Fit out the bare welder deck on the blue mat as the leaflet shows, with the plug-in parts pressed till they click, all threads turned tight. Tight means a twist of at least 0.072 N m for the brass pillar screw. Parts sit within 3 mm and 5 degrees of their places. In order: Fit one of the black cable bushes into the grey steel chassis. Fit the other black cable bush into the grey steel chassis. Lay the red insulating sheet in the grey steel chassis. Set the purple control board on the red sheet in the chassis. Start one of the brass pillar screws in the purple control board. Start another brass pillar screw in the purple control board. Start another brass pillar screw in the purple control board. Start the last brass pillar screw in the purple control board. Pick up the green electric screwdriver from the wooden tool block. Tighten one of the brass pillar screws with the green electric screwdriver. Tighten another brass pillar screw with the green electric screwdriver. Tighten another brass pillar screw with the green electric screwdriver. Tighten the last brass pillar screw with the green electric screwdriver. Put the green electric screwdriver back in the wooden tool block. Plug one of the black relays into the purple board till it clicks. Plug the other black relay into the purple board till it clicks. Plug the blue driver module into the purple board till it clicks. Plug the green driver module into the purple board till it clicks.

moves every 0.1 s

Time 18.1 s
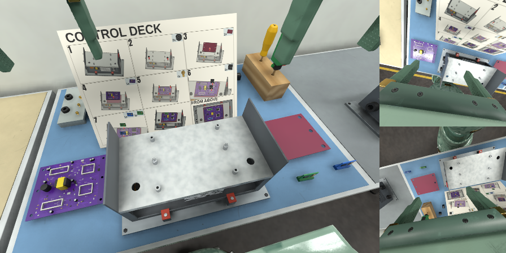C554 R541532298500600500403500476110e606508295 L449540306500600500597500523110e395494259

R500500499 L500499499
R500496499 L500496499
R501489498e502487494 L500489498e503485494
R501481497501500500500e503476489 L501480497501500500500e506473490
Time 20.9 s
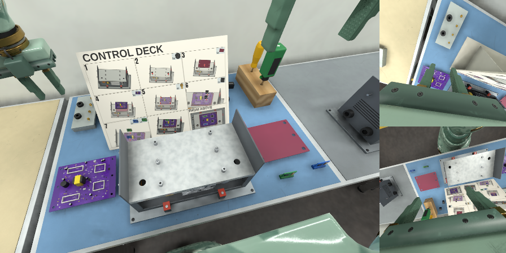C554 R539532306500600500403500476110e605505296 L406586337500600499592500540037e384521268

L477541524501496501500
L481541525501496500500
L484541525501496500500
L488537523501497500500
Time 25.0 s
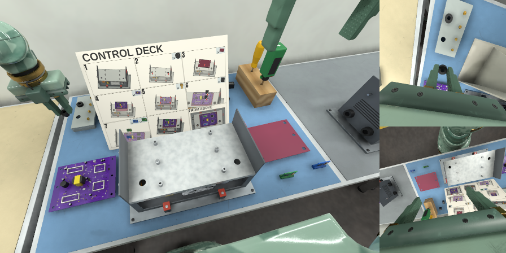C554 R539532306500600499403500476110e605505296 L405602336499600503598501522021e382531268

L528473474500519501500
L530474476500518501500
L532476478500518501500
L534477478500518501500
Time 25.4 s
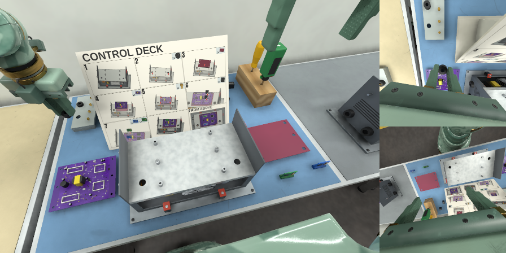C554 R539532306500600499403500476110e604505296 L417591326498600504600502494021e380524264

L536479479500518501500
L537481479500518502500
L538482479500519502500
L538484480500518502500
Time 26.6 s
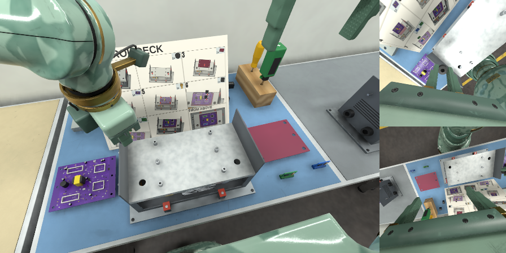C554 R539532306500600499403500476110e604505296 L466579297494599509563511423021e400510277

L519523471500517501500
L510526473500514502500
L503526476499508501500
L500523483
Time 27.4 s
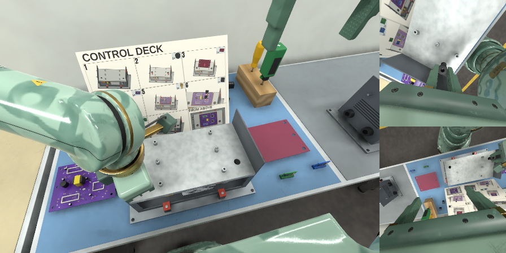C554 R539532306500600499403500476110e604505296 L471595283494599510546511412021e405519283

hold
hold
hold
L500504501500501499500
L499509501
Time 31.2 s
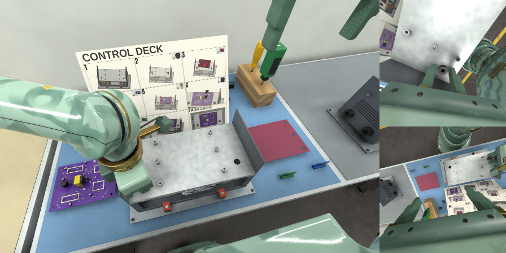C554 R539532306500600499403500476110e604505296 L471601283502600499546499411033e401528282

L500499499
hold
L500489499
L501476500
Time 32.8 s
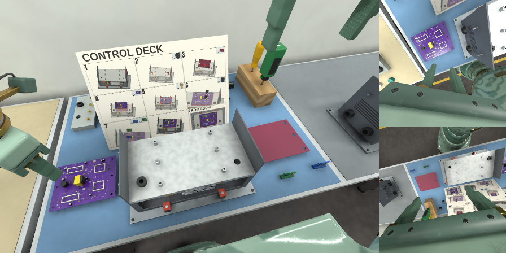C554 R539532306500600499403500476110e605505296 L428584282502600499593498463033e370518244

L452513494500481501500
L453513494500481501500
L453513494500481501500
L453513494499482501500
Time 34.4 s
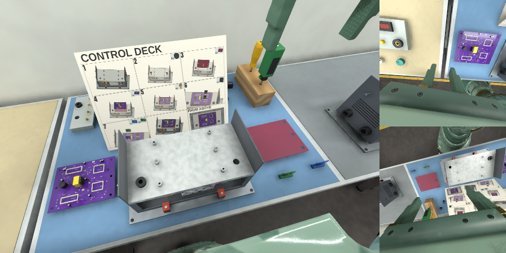C554 R539532306500600500403500476110e604505297 L390594277501600499600499508033e362536210

B502489468
B504484455
B505480444
B504477436
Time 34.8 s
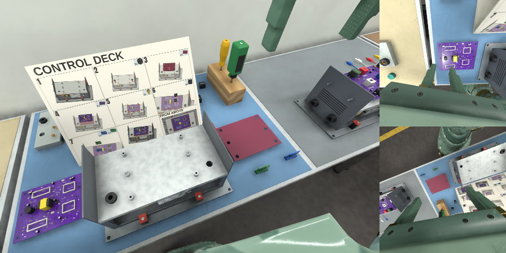C554 R539532306500600499403500476110e601505297 L390594277501600499600499508033e361536206

B504475430
B505475427
B505475427
B505476431
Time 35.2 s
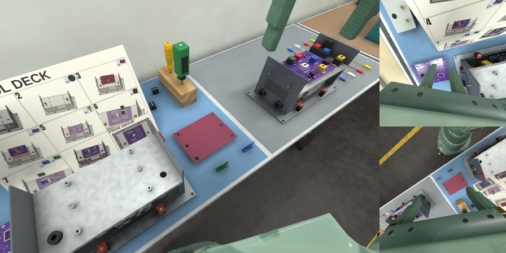C554 R539532306500600499403500476110e601505298 L390594277501600499600499508033e360535206

B504478438
B504481447
B503485458
B502490472
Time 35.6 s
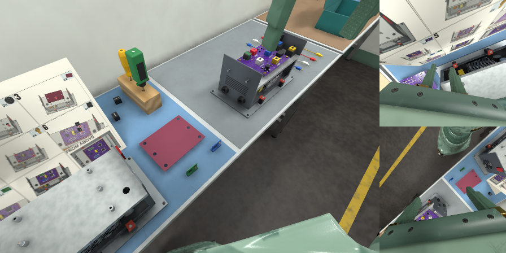C554 R539532306500600499403500476110e603505296 L389593277501600499600499508033e360535209

B501495487
hold
hold
hold
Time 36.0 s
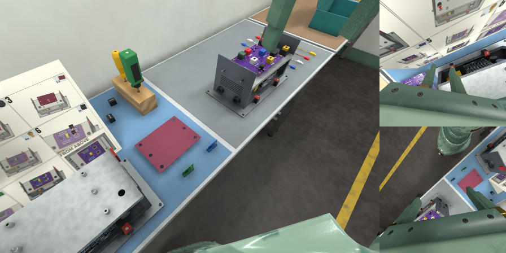C554 R539532306500600499403500476110e605505296 L390594277501600499600499508033e362536211

hold
L492500491500499500505
L482500481500497500500
L473500472500491500500
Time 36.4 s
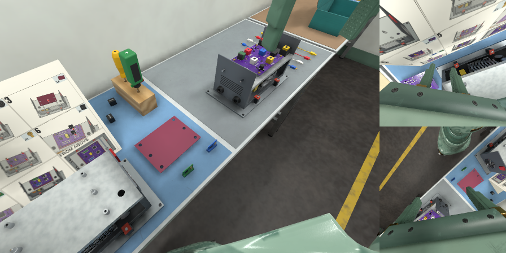C554 R539532306500600499403500476110e605505296 L384594272501600499599499512038e362538205

L467500468500485500500
L462500468500482500500
L460499469499481501500e512517468
L458499472499481501500e511515475
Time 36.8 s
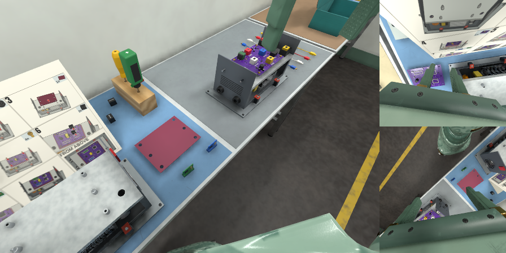C554 R539532306500600499403500476110e605505296 L368593258501600500593499538038e366547188

L455499475499481500500e509510481
L453500479499481500500e506506488
L452501483500481501500e503503495
L451502489500481501500e499500502
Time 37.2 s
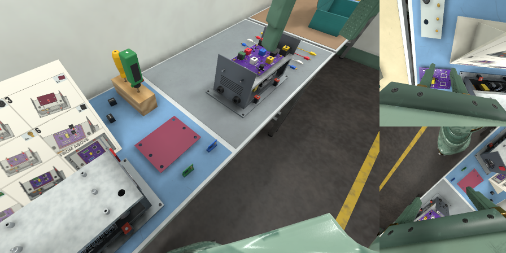C554 R539532306500600499403500476110e605505296 L348594250502600500578499562038e369550183

L449504495499481501500e495496510
L450508503499481501500e490492521
L451511510500481501500
L456516517500481501500
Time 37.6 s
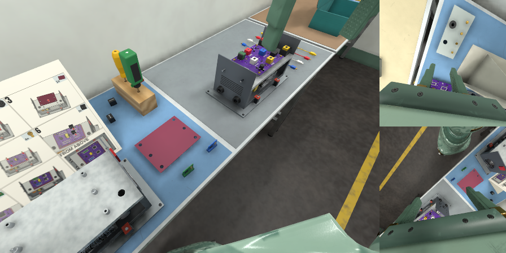C554 R539532306500600500403500476110e605505296 L327598252503600500558499582038e366547190

L459519523500481502500
L463520527500481502500
L469522530500482502500
L476522530500487502500e498494554
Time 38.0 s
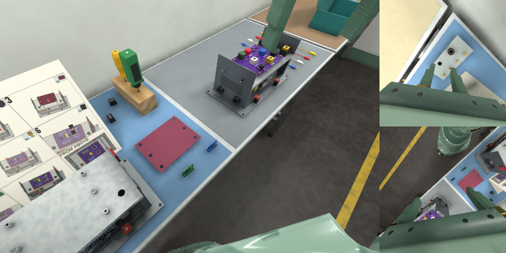C554 R539532306500600500403500476110e605505296 L312608263502600499534500594038e361538211

L482521527501492502500e501505546
L490520517e502510529
L496516508
L499509503
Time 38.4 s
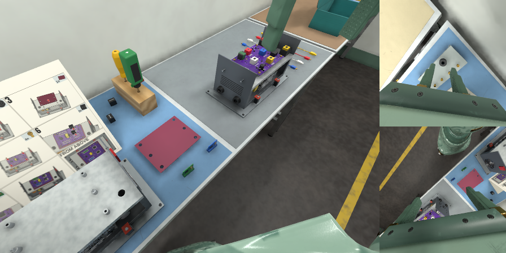C554 R539532306500600499403500476110e605505296 L309616269501600500529500596038e362541225

hold
hold
L500499500500500500500
hold
hold
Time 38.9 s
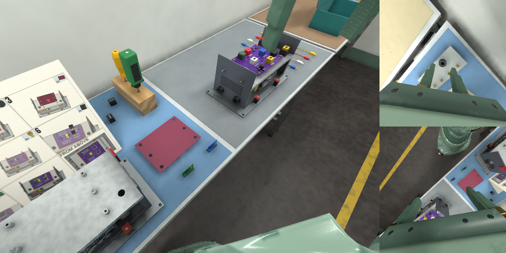C554 R539532306500600499403500476110e605505296 L308616269501600500529500596038e362541226

L500511500
L500522500500500501500
L500523500
L500517500
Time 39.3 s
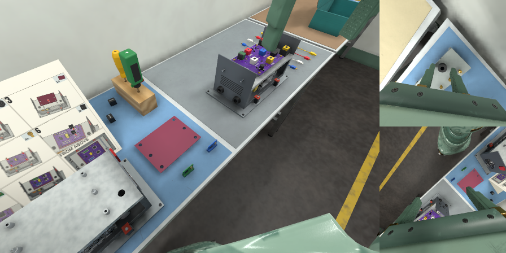C554 R539532306500600499403500476110e605505296 L309624269500600500529500596038e363544228

L500509499
hold
hold
hold
L500500500500499500463
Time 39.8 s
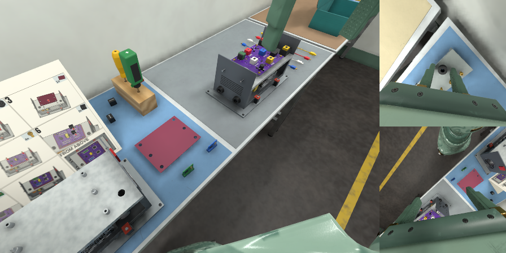C554 R539532306500600499403500476110e605505296 L308625269500600500529500596038e363545229

hold
hold
hold
L500495500
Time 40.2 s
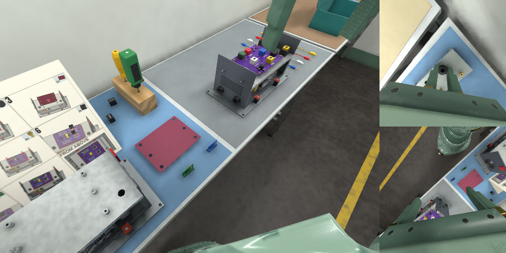C554 R539532306500600499403500476110e605505296 L308625269500600500528500596021e363545229

L500489500
L500485499
L500485499
L501489499
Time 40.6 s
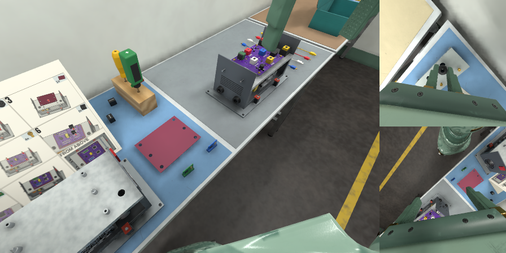C554 R539532306500600499403500476110e604505296 L308620269500600500528500596021e362543227

hold
L500498499
hold
hold
R500498499 L500498500
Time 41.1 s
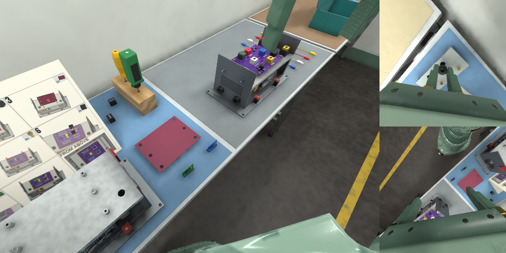C554 R539532306500600499403500476110e605505296 L308619269500600500528500596021e362542226

R501492499e500492497 L500492500e501497497
R501485498e501484495 L501485500501500500500e501494496
R501478497501500500500e500478494 L501479499e503490497
R501474498e499475493 L501474499e503487498
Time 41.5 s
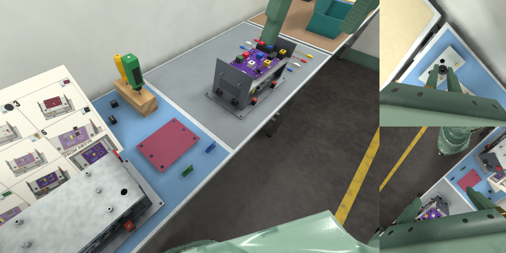C554 R538530308500600500403500476110e604505297 L308617272500600501528499596021e362546227

R500477500e499476494 L501476500e503486499
R500480500e500478495 L500480500e503486501
R500481500e500479495 L500482500e503486502
R500482500e500481496 L500482499e503487502
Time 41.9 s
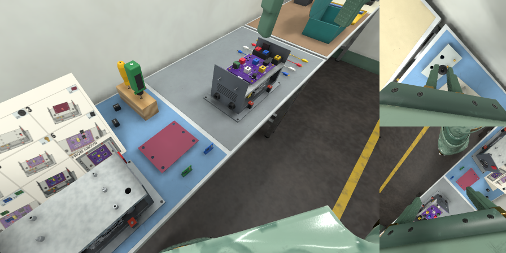C554 R538530311500600500403500476110e603503297 L307616275500600501529499596021e363548231

R500482500e500481496 L500482499e503487502
R501483500e500481496 L501483500e503488503
R501482500e500480496 L501482501e504487503
R500481500e500479496 L500481499e504486504
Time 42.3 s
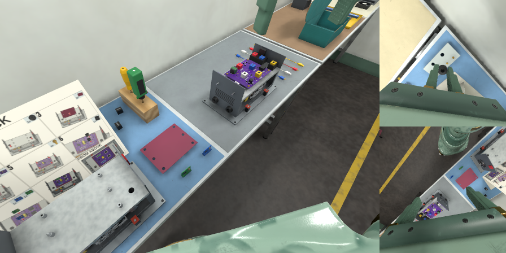C554 R537530314500600500403500476110e602503298 L306617278500600501529499596021e363551234

R500480500e499479497 L500481500e504486505
R500482500e500480497 L501482499e505488506
R500487501e501482498 L501487500499500500500e507488510
R500493501e501489499 L500494499e505494509
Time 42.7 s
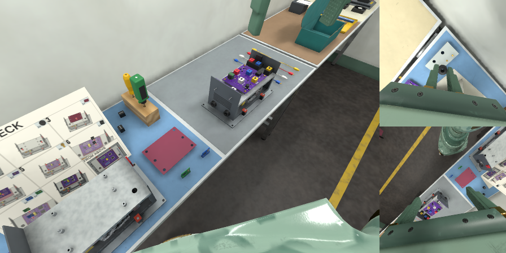C554 R536532316500600500403500476110e601503299 L306619280500600500529500596021e365554240

R501498500499500500500 L500499500e502501503
R500500500
hold
hold
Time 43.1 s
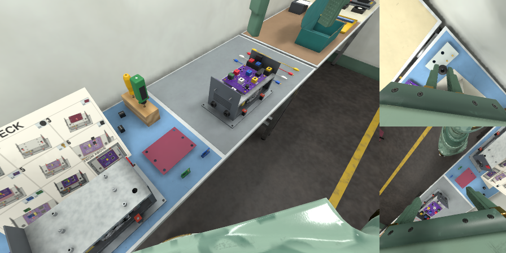C554 R536532316500600499403500476110e601502299 L306619280500600500529500596021e366554240

L508493493
L518488487500501500500
L529484482501508500500
L539483481502514500500
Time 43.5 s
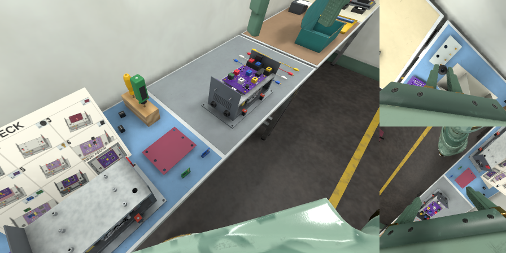C554 R536532316500600499403500476110e602502299 L315614275498600500536500593021e362551223

L548484483501519500500
L554486486500523499500
L557489490500524499500
L558493494501524500500
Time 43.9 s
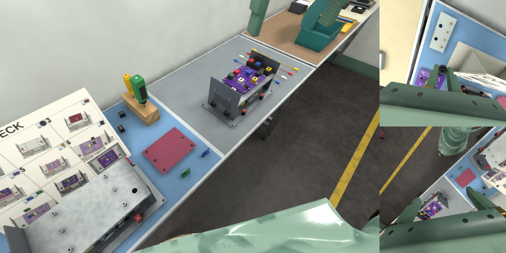C554 R536532316500600499403500476110e601502299 L337609269497600502564501577021e362538204

L558496498501524500500
L557499502500524500500
L557501505500524501500
L558503507500524501500
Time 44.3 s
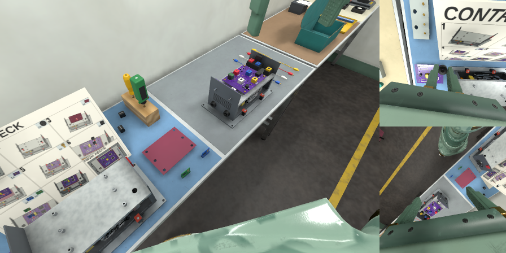C554 R536532316500600499403500476110e601502299 L362609270496600503587502549021e363533199

L557504508500524501500
L556505509500524501500
L556506509500524502500
L556507510500524502500
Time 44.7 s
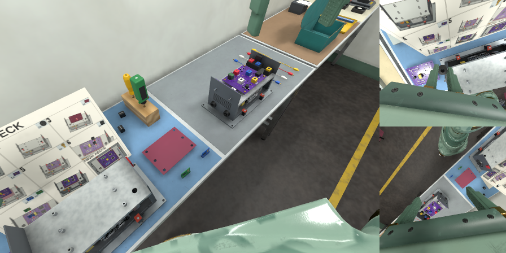C554 R536532316500600499403500476110e601502299 L386612274494600505599505515021e362539205

L556507511500524502500
L555508512500524502500e501535538
L555508512499524502500
L554508512499523502500
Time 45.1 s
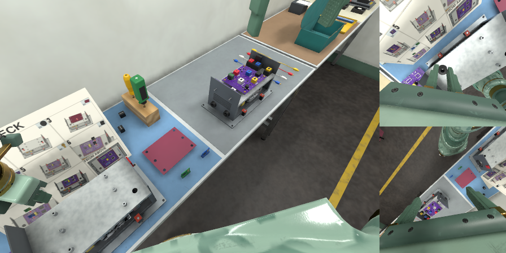C554 R536532317500600499403500476110e601502299 L410616279494600506597508479021e362555222

L555509511500523502500
L555508510500524503500
L555508510499524503500
L555509510499523503500
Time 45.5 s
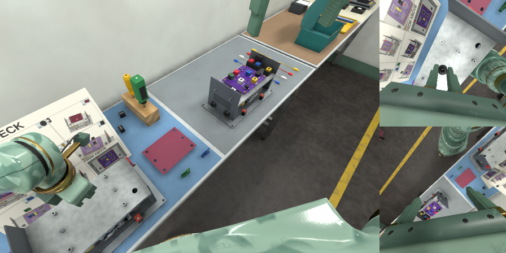C554 R536532316500600499403500476110e601502299 L434620284492599508583511446021e372570245

L553508509499522502500
L550507509499520502500e538519542
L543506507500513501500
L536506504500505500500
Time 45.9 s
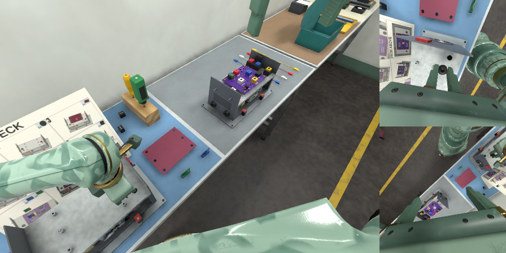C554 R536532316500600499403500476110e601502299 L454623287491599509567513427021e388578263

L522508502
L509511501
L502508500
hold
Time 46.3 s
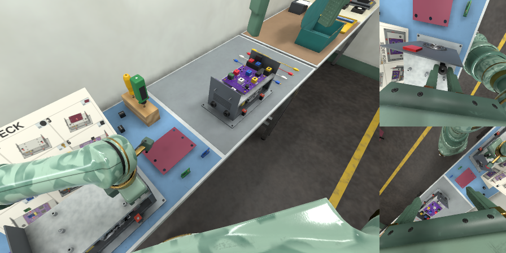C554 R536532316500600499403500476110e601502299 L459626288491599509567512427021e394581266

hold
hold
hold
hold
L498504501
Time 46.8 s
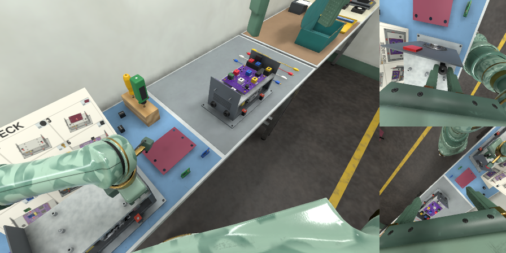C554 R536532316500600499403500476110e601502299 L458626288491599509567512427021e394581266

L497509502500500499500
L498510501
L499509501
L500507500
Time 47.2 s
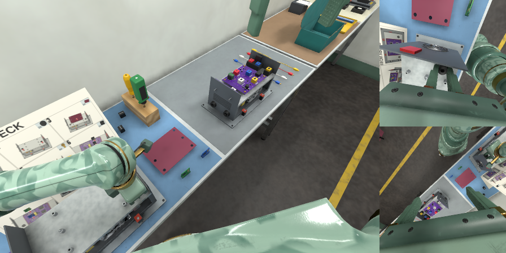C554 R536532316500600499403500476110e601502299 L458630288492599509567512427021e393584263

L500505499e502507495
L500503499
L501501498
L502501498
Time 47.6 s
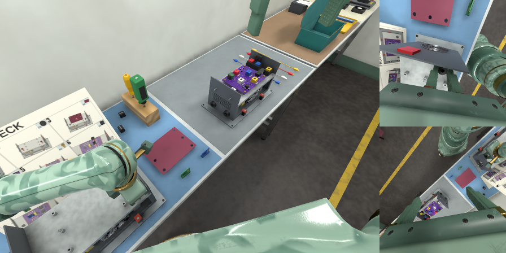C554 R536532316500600499403500476110e601502299 L458631288492599509567512427021e394585262

L502502498
L501502499497500497500
L500503499494500494500
L500503500493500493500
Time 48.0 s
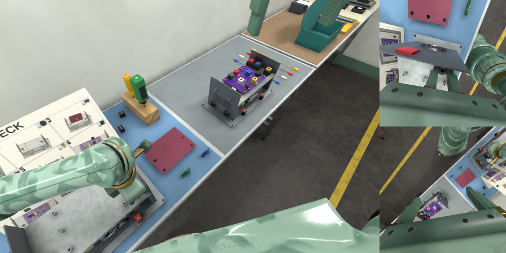C554 R536532316500600499403500476110e601502299 L458631288496600505568507427021e393585261

L499504500495500495500
L500504500497500497500
hold
hold
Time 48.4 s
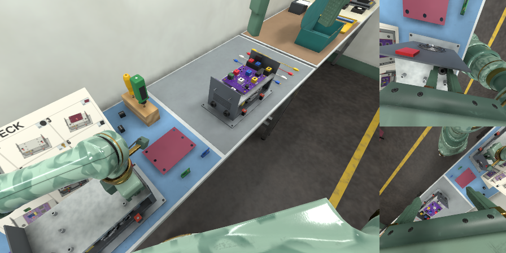C554 R536532316500600499403500476110e601502299 L458631288501600500568500426021e392585260

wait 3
L499501500500500500500
L499498500501500501500
L499497500505500504500
L500498499507500507500
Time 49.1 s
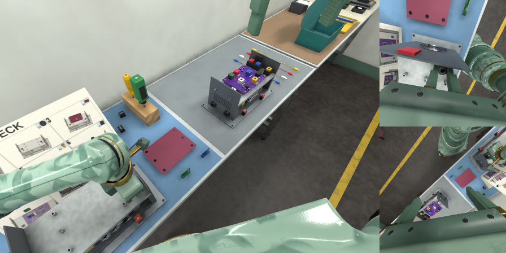C554 R536532316500600499403500476110e601502299 L457631288497600505568506427021e392585260

L501501499505500506500
L501504500
L500503500
L501501498
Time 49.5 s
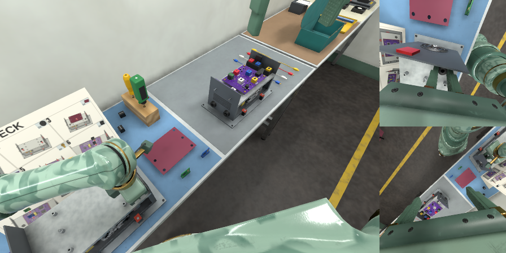C554 R536532316500600499403500476110e601502299 L458631288493599508567511427021e393585262

hold
L501502497
L501502498497500497500
L500503499494500494500
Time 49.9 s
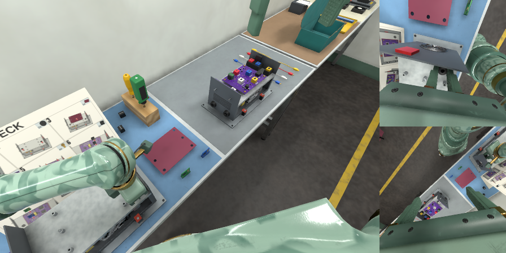C554 R536532316500600499403500476110e601502299 L458632288495600506567508426021e393585262

L499503500493500493500
L499501501495500495500
hold
hold
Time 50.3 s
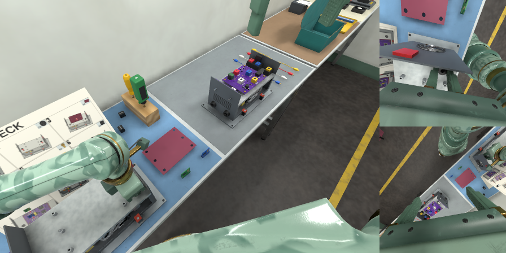C554 R536532316500600499403500476110e601502299 L458632288501600500568499426021e392585260

L500500500500500500500
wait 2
L500503500
L499506500
L499509500
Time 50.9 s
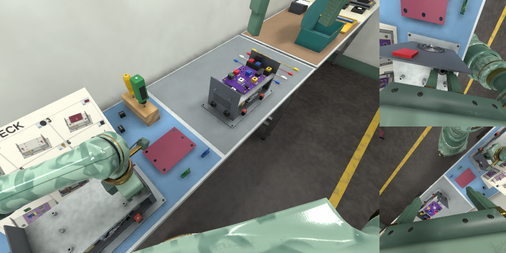C554 R536532316500600499403500476110e601502299 L458633288501600500567499426021e392586259

L499511500
L499511500
L499509500
L499505500
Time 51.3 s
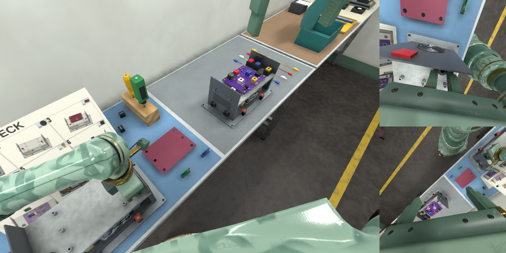C554 R536532317500600499403500476110e601502299 L458633289501600500567499426020e392586259

L499501500e501502498
L499500500e501502498
hold
hold
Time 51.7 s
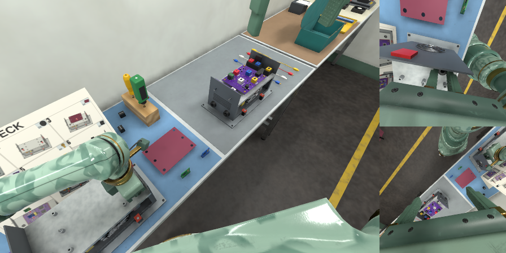C554 R536532316500600499403500476110e601502299 L458633288501600500567499426020e392586259

hold
R496511504500500500460 L499500500500500500512
R492522507500502500460 L499498500
R491527509500513500460 L498489499
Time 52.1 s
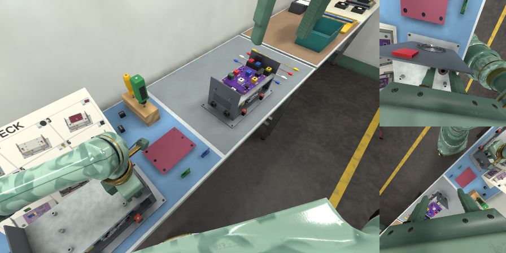C554 R534538319500600499402500480058e601505301 L457633288501600499568499426032e392586259

R491527509501524501460 L498477498500501500500
R491527509501530501460 L493465496500507500500
R490527509500532502470 L490458497501515501500
R489527510499532502500 L499457509502523501500e498473520
